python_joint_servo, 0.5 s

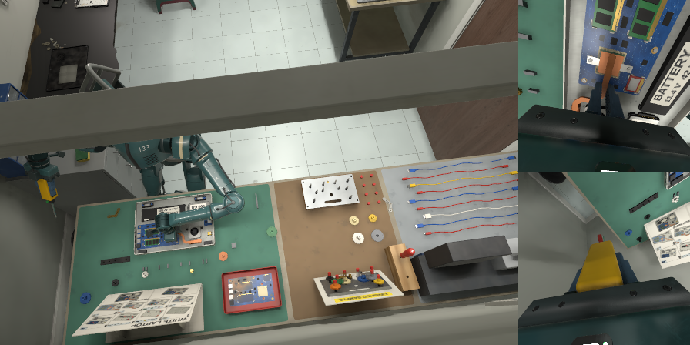R joints 117 75 -68 138 97 -105 69, 340 -288 351, 57 -8 -81, 14 99 0, 42. L joints 69 47 -84 118 -107 89 -4, 379 164 35, 0 0 -100, -97 -26 0, 9. Torso joints 380. Base. Camera 659 643 1529, -39 -9 -92, -14 99 -3
right.servo_j([2.048, 1.317, -1.192, 2.411, 1.695, -1.833, 1.208])
right.gripper.move(0.042)
left.servo_j([1.203, 0.815, -1.458, 2.064, -1.869, 1.551, -0.074])
left.gripper.move(0.009)
torso.move(0.380)
base.move(0.000, 0.000, 0.000)

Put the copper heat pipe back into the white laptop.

right.servo_j([2.050, 1.315, -1.190, 2.410, 1.697, -1.834, 1.209])
right.gripper.move(0.032)
left.servo_j([1.198, 0.812, -1.461, 2.059, -1.875, 1.546, -0.076])
left.gripper.move(0.000)
